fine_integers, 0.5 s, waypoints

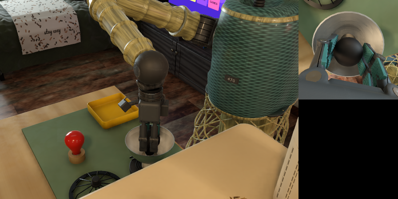R 732 -9 129, 0 0 -100, -85 -52 0, 56. Camera 1309 425 731, -67 -51 -54, -61 79 1
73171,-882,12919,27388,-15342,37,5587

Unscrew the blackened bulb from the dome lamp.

73112,-977,12609,31397,-134,-25,5327
